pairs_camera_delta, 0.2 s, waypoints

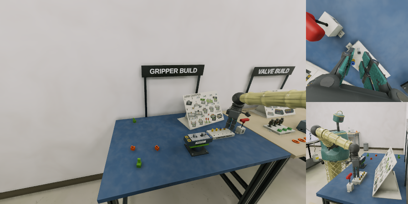R 603 189 797, 0 92 38, -75 25 -61, 26. Base. Camera 559, 0 -92 -39

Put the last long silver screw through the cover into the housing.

position x=+0 y=+0 z=+0 rotation rx=+0.0 ry=+0.2 rz=-0.4 grip=-26 | base forward=+0 left=+0 turn_left=+0.0
